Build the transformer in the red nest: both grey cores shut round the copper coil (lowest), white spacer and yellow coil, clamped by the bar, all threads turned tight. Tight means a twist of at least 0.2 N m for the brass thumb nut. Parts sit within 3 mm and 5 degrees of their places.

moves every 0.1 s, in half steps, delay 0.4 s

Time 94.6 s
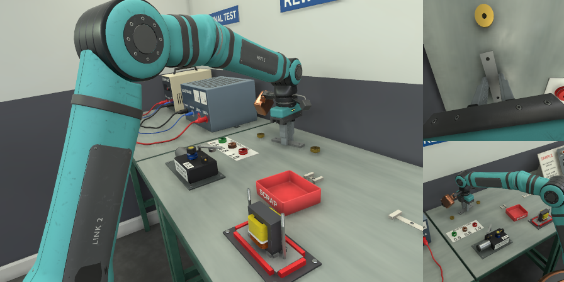C521 R552588465500600500424500435023

R453448362500506500500
R450458353498510499500
R450468352500510500500
R449472351497512500500
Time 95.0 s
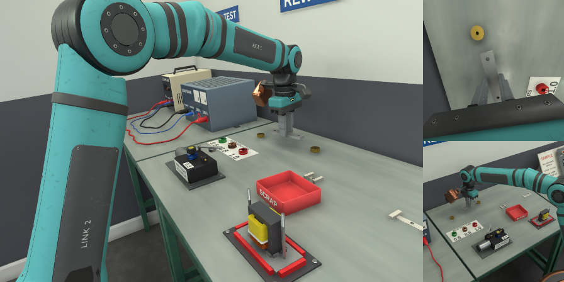C521 R549577457500600500423500436023

R448472350499510502500
R449472350497510500500
R448472350500510500500
R448472350498512499500
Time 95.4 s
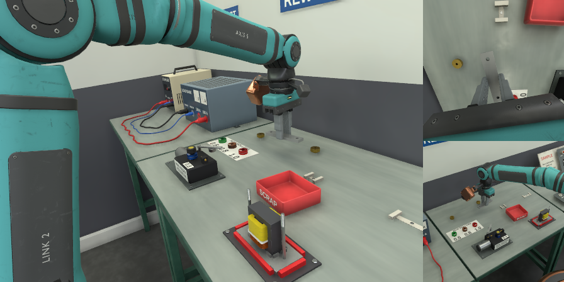C521 R541571433500600501420501440023

R447472349498512499500
R447472349497512501500
R447474351499510502500
R449474352499510502500
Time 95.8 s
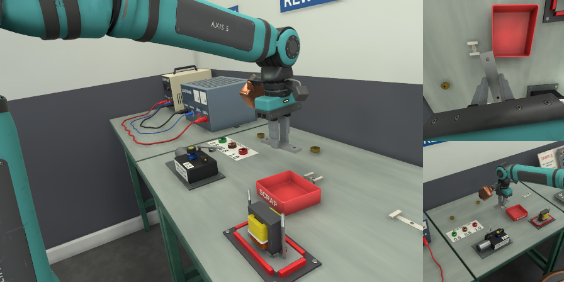C521 R533566407500600500417500445023

R450474355498510499500
R453474359498508499500
R457478373498506499500
R461484389
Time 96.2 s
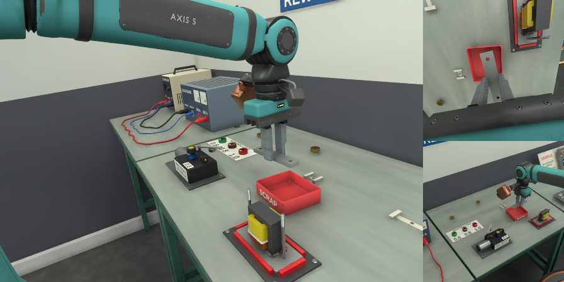C521 R524562382500600500413500450023

R469496412
R476504432497502501500
R486514457
R493516478
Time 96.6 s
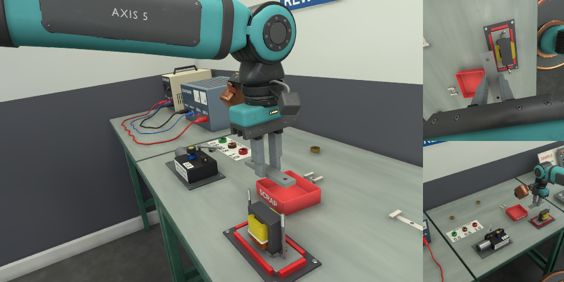C521 R516559359500600501411500454023

hold
hold
R498500499
hold
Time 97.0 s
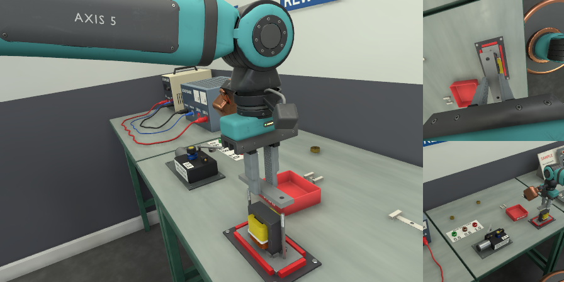C521 R512560348500600500411500455023

hold
R498504499
R498510499
R498514499
R498516499
R498518499
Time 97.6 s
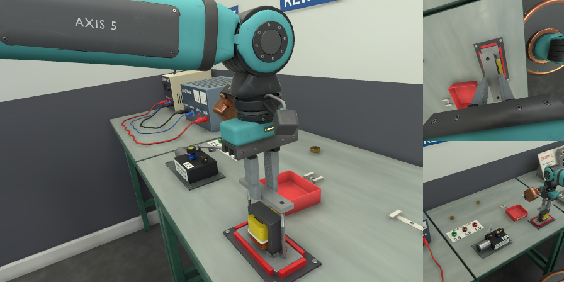C521 R512561348500600499411499455023

R498520499
R498524499
R500524500
R498520499
